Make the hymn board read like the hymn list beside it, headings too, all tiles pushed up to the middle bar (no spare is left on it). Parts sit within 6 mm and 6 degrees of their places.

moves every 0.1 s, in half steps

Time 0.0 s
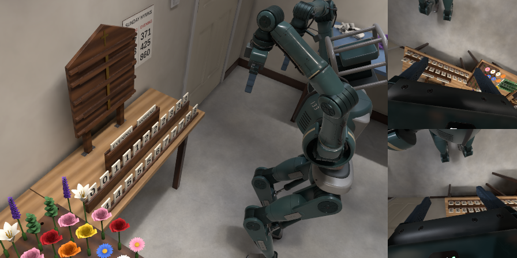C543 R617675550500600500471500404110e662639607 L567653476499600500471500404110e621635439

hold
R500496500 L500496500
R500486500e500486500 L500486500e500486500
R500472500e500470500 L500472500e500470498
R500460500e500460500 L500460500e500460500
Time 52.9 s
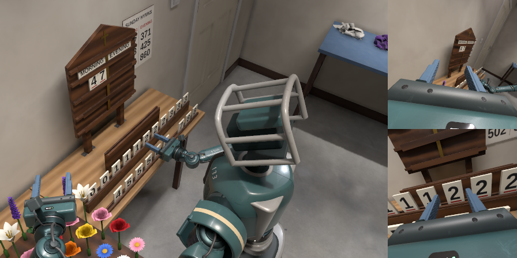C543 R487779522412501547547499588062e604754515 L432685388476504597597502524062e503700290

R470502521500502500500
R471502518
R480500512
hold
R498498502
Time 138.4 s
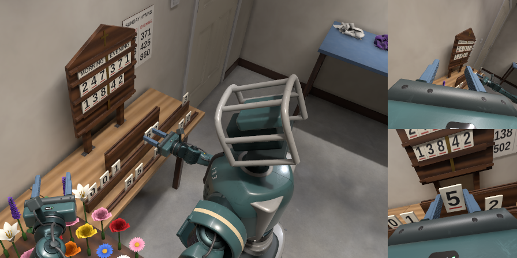C543 R483758515412501548548499588049e606773483 L432685388476504597597502524062e503701290

R478446589497500495500
R476452591497500495500
R476454591497500495500
R476454591497500495500e472446580
R476454591496502493500e472444571
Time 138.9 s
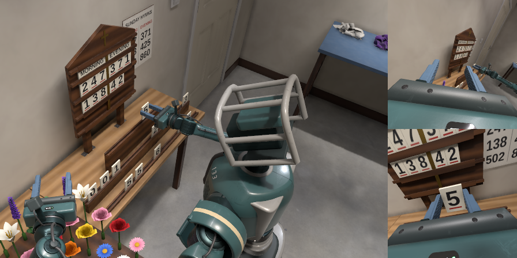C543 R477745539412508547547499588049e599759510 L432685388476504597597502524062e503700290

R475456591496502493500
R475456591497500495500
R476456591497500495500
R476456589497500495500
R476456589497500495500
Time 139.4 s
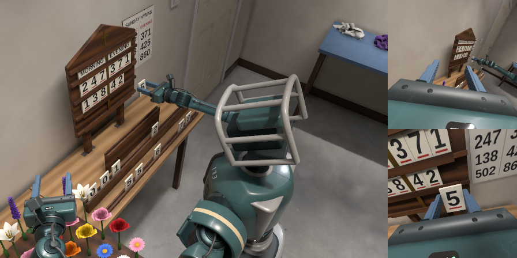C543 R470735562413514548548499588049e591742527 L432685388476504597597502524062e503700290

R476456589497500495500
R480462578499500494500e469444527
R484470561499500496500e473460516
R491484535e483478508
Re493490504
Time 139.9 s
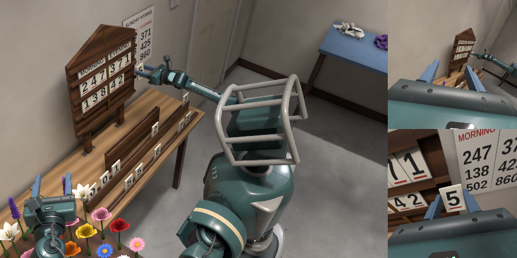C543 R466726581414518548548498588049e584729533 L432685388476504597597502524062e503700290

R500502500500500498500
hold
hold
R481498508498498500500
R466496515
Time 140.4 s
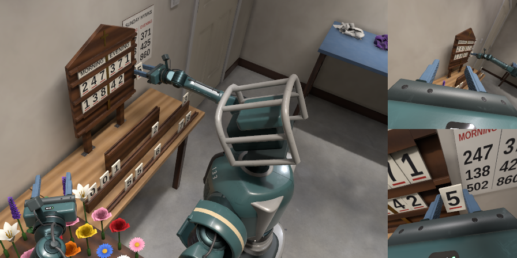C543 R463726582414519547547499588049e582727534 L432685388476504597597502524062e503700290

R472496512500500502500
R487496505503500505500
R493496506510500516500
R490500502514500526500
R487502488510500520500
